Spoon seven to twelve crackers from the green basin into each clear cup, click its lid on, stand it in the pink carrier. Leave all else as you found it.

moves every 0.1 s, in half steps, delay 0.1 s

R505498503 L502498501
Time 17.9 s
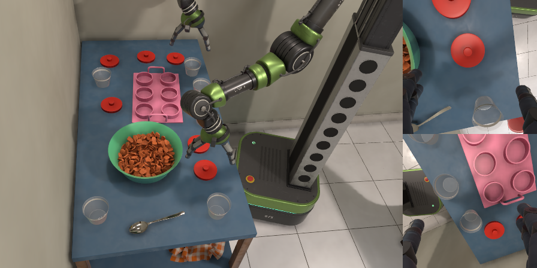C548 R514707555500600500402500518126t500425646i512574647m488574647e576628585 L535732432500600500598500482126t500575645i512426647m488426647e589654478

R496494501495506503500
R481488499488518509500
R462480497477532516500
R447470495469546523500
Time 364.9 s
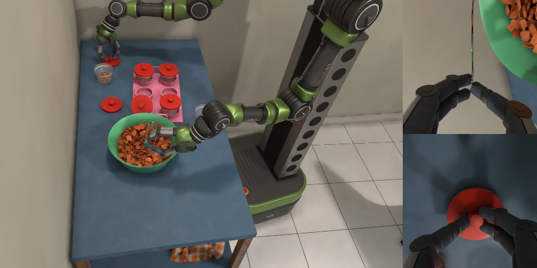C548 R423757588500600500576500565011t500492645i512520646m488520646e522686597 L483720433402518494519591463000t500509644i512496646m488495645e610711482

hold
Rt500525484i500476491
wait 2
R504478499
R503452497
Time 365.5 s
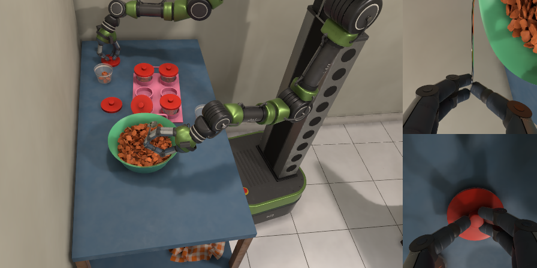C548 R423757588500600500576500565009t500493644i512520646m488519646e522686596 L483720433402518494519591463000t500509644i512496646m488495645e610711482

R504422483496488501500
R505404466494474502500
R510402442490460501500
R511414425488454501500
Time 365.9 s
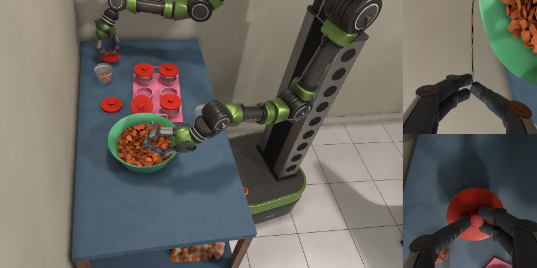C548 R424747586500600499572501569009t500493644i512520646m488519646e523687596 L483720433402518494519591463000t500509644i512496646m488495645e610711482

R511442423490458503500
R508468434495466503500
R505486457497478505500
R503494479499490502500
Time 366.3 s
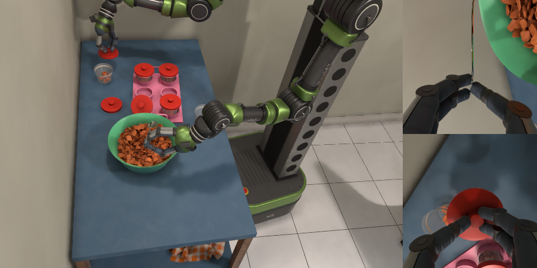C548 R425736573500600493554506584009t500493644i512520646m488519646e522686593 L483720433402518494519591463000t500509644i512496646m488495645e610711482

hold
hold
hold
R501498487496500501500
R499500471492500502500
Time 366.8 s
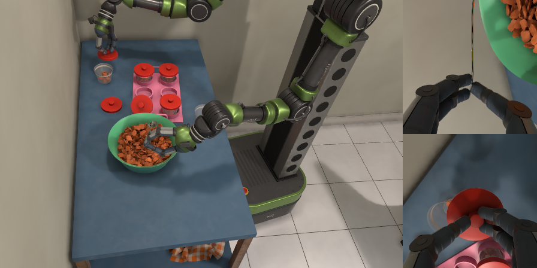C548 R425736571499600493550507586009t500493644i512520646m488519646e521685592 L483720433402518494519591463000t500509644i512496646m488495645e610711482

R496504453488500503500
R493506442486500504500
R491512440486500504500t500524485i500475489
R493514448490500503500
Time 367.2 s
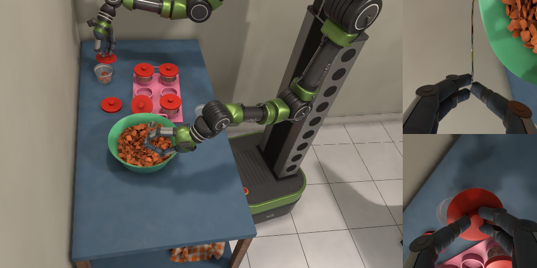C548 R424737564498599487550512586009t500493644i512520646m488519646e521685591 L483720433402518494519591463000t500509644i512496646m488495645e610711482

R495518466
R499518482
R500514494498500501500
R501510498 Lt500474484i500520488m500523487
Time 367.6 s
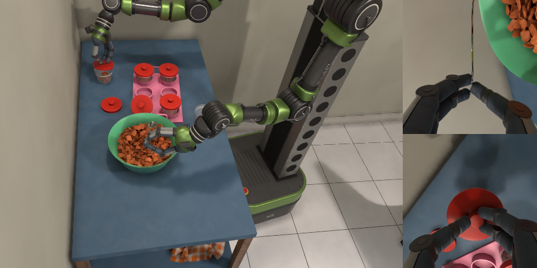C548 R423740557497599483550516585009t500493644i512520646m488519646e520684589 L483720433402518494519591463000t500509644i512496646m488495645e610711482

R500504494
R501500489
R500498484
R500498484
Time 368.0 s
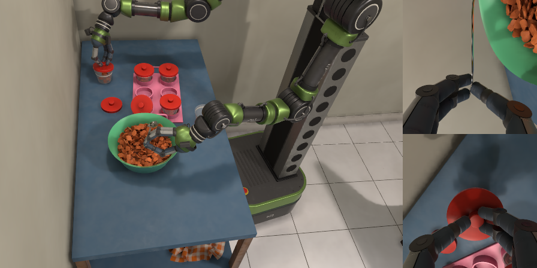C548 R423741556497598482550517585009t500493644i512520646m488519646e519683588 L483720433402518494519591463000t500509644i512495646m488494646e610711482

R500500485506500498500
R501502489512500499500
R502504491518500497500
R500506492522500496500
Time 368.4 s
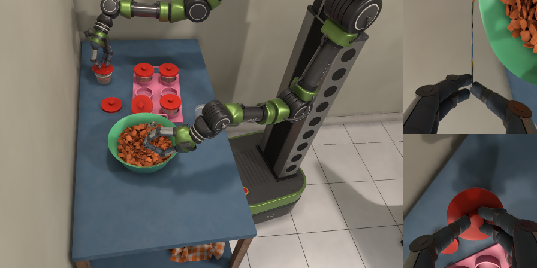C548 R422742554498599485550514586009t500493644i512520646m488519646e519682587 L483720433402518494519591463000t500509644i512495646m488494646e610711482

R500510494522500496500
R500512494520500497500
R503516497
R504518499
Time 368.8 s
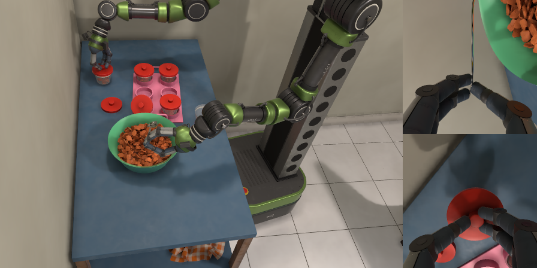C548 R422743553500600497550503587009t500493644i512520646m488519646e517679583 L483720433402518494519591463000t500509644i512495646m488494646e610711482

R505524503
R505530505
R505534505
R505536505t500526484i500478492
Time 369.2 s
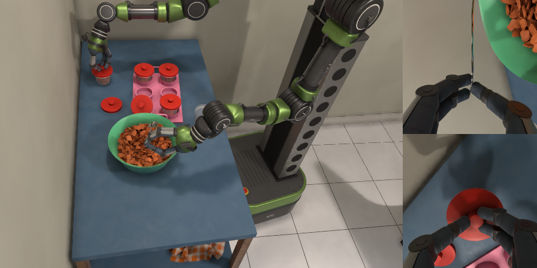C548 R422744552499600500550500587009t500492644i512519645m488519645e515678582 L484719432402518494519591463000t500509644i512495646m488494646e610711482

hold
hold
hold
hold
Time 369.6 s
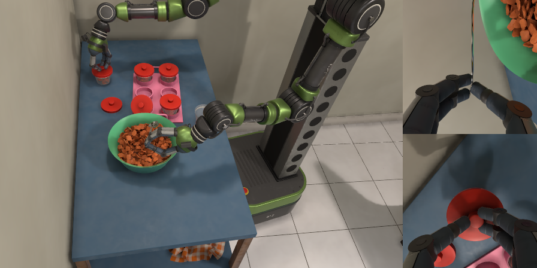C548 R422744552499600500550500587009t500492643i512519645m488519645e514676582 L484719432402518494519591463000t500509644i512495646m488494646e610711482

R505518505
R502502501
R502488501
R502474501
R504450501
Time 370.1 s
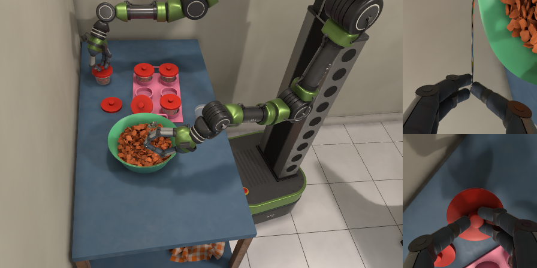C548 R422744552500600501550499587009t500493643i512519645m488519645e515677582 L483720432402518494519591463000t500509644i512495646m488494646e609712482

R510428497
R535420485498502501500
R564426467500504500500
R598444448499506502500
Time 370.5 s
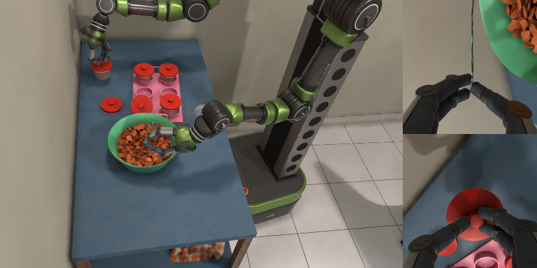C548 R423734551500600499550501587009t500493643i512520646m488519645e517680582 L483719433402518494519591463000t500509644i512495646m488494646e610711482

R623458433497506505500
R639474424497502505500
R646486425497496503500
R641500437500494500500
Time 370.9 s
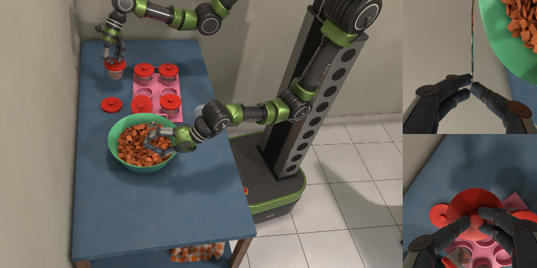C548 R441726541497600498553503585009t500493643i512520646m488519645e533694579 L483720433402518494519591463000t500509644i512495646m488494646e610711482

R628512452501494496500
R602516469502496493500
R576514482504498493500
R544508493
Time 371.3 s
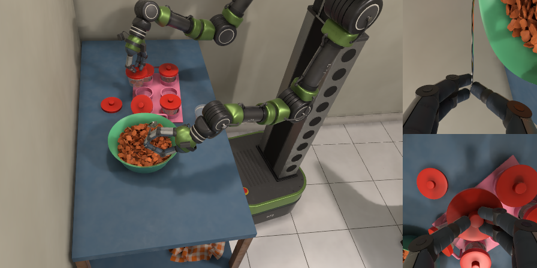C548 R463727533498600499550502587009t500493643i512520646m488519645e548703578 L484720432402518494519591463000t500509644i512495646m488494646e610711482

R522504498
hold
R502500501
hold
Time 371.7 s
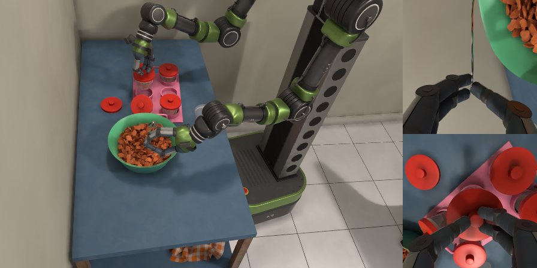C548 R468728532500600500550500587009t500493643i512520646m488519645e551704579 L483720433402518494519591463000t500509644i512495646m488494646e610711482

hold
R502520499
R503542497
R504562499i500477491
R502562499
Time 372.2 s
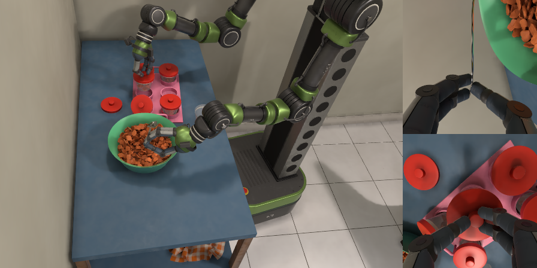C548 R468731531500600500550500587009t500493643i512520646m488519645e552705579 L483720433402518494519591463000t500509644i512495646m488494646e610711482

R502552501
R502538501t500520489i500482493m500482493
Rt500507497i500494498m500494498
R502508499t500499500i500501500m500501500
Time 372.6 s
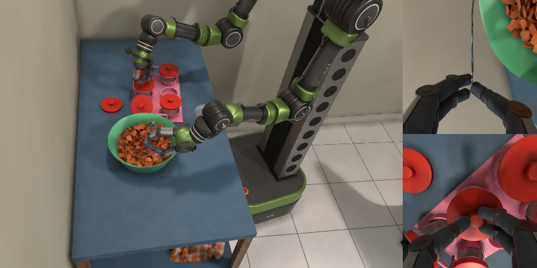C548 R469741531500600500550500587010t500493643i512520646m488519645e554706580 L483720433402518494519591463000t500509644i512495646m488494646e610711482

Rt500498500i500502500m500502500
Rt500497500i500503500m500503500
Rt500496500i500504500m500504500
Rt500484500i500509500m500509500
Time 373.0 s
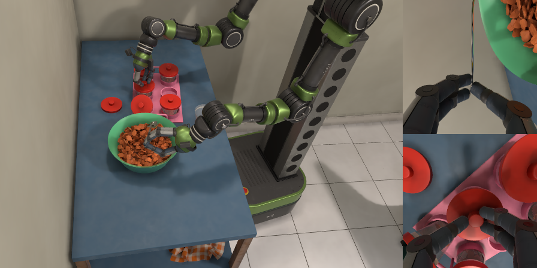C548 R469742531500600500550500587015t500490644i512522646m488522646e555706580 L483720433402518494519591463000t500509644i512495646m488494646e610711482

Rt500485501i500510500
Rt500488501i500506500m500503500
Rt500495501i500503501m500500501
Ri500498501m500498501
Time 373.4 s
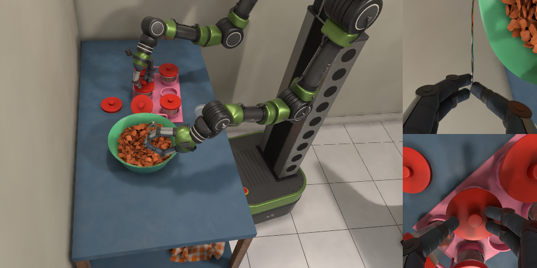C548 R469742531500600500550500587037t500475645i512531646m488529646e555706580 L483720433402518494519591463000t500509644i512495646m488494646e610711482

Ri500496501m500497501
Ri500495500m500497500
Rt500504499i500497499m500497499
Rt500509497i500493498m500492498
Rt500499500i500498500m500499500
hold
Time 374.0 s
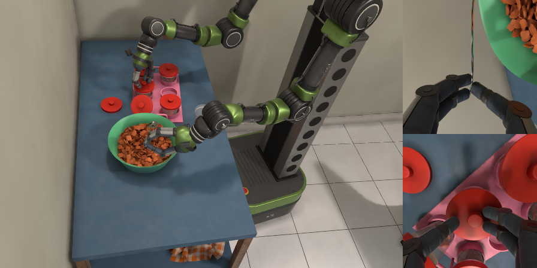C548 R469742531500600500550500587028t500479644i512525646m488523646e555706580 L483720433402518494519591463000t500509644i512495646m488494646e610711482

Rt500494502
hold
hold
R502476501
R504452501499496502500t500495500i500505500m500505500
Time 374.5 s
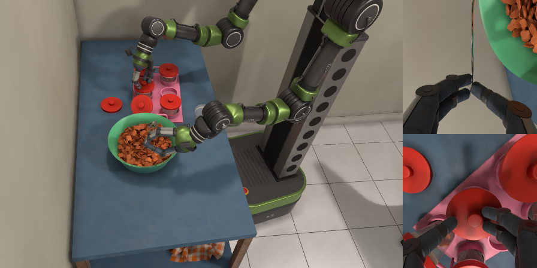C548 R469742531500600500550500587034t500474645i512525646m488525646e555706580 L483720433402518494519591463000t500509644i512495646m488494646e610711482

R517432495497482511500t500487500i500513500m500513500
R535430493497464521500t500479500i500521500m500521500
R558446485495446530500t500475500i500526500m500526500
R574466481496436534500t500478500i500522500m500523500
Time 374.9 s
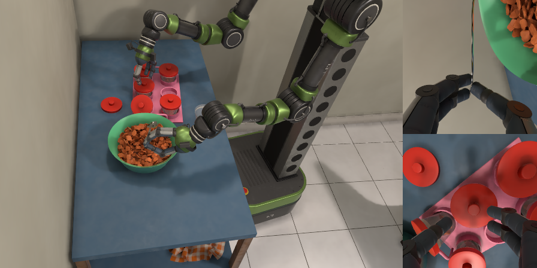C548 R471733531495600499542503591055t500463646i512536647m488535647e556707580 L483720432402518494519591463000t500509644i512495646m488494646e610711482

R585486478496430534500
R591498476496428534500
R596506473496426534500
R600510472494426533500
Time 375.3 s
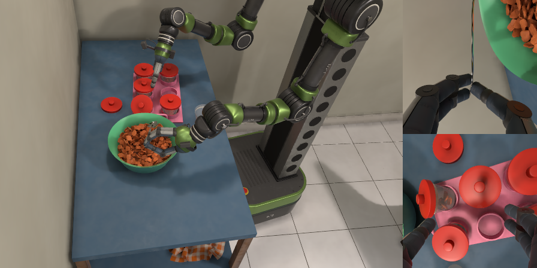C548 R483729527477597491503510599098t500442646i512557647m488557647e568711584 L484720433402518494519591463000t500509644i512495646m488494646e610711482

R604512471492428533500i500501500
R606514470490428532500
R608516470488428532500
R608516470486428533500
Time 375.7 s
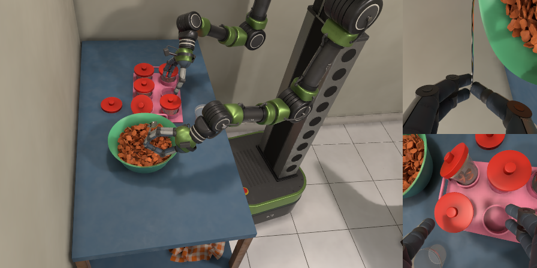C548 R500731522465590475460510591099t500441646i512558647m488558647e583713591 L483720433402518494519591463000t500509644i512495646m488494646e610711482

R609518467482428534500
R609520465478430533500
R606520464475434531500
R599520466474438527500
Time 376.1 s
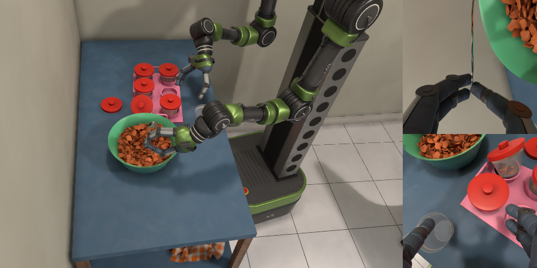C548 R518734516464580451425506566099t500441646i512558647m488558647e596713599 L483720433402518494519591463000t500509644i512495646m488494646e610711482

R581518471477448523500
R560514478480460518500
R536508487
R519504495493490504500
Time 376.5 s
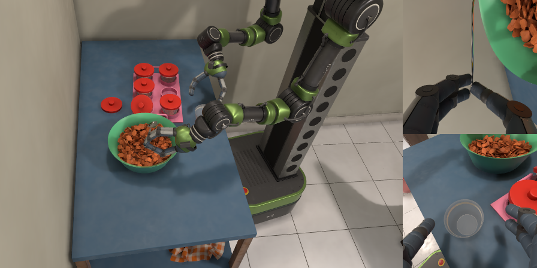C548 R533737510472567431408501538099t500441646i512558647m488558647e603712604 L484720433402518494519591463000t500509644i512495646m488494646e610711482

hold
hold
hold
R498518494t500504500i500497500m500496500
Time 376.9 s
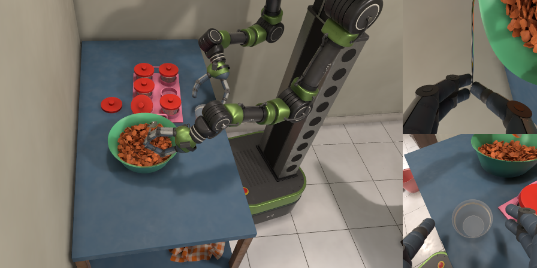C548 R535737509474564428406500534099t500441646i512558647m488558647e604711605 L483720433402518494519591463000t500509644i512495646m488494646e610711482

R495538487i500496500
R492562477t500504500i500496500m500496500
R491570473i500498500
R493568475t500506500i500496500m500495500
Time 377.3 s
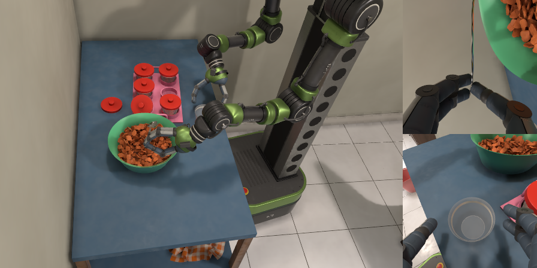C548 R534744507474564428406501534092t500445646i512554647m488554647e602712604 L483720433402518494519591463000t500509644i512495646m488494646e610711482

R495556481t500501500i500499500m500499500
R497536488t500505500i500496500m500496500
Rt500498500i500501500m500501500
R502504499
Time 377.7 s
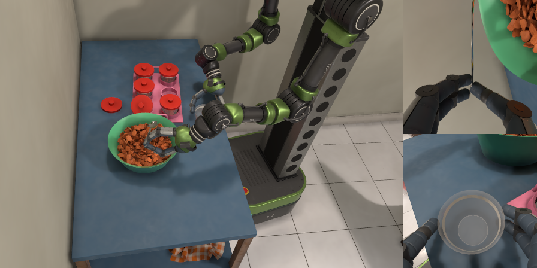C548 R533753503474564428406501534086t500448646i512552647m488551647e599712603 L483720432402518494519591463000t500509644i512495646m488494646e610711482

Rt500504500i500496500m500496500
Rt500504500
hold
Rt500505500i500495500m500495500
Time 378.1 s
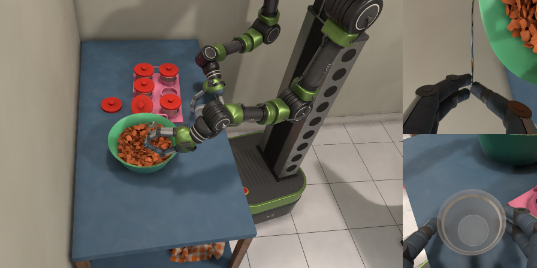C548 R533753503474564428406501534080t500451646i512548647m488548647e599712603 L483720433402518494519591463000t500509644i512495646m488494646e610711482

Ri500495500m500495500
Rt500505500i500495500m500495500
Rt500505500i500495500m500495500
Rt500505500i500495500m500495500
Rt500505500i500495500m500495500
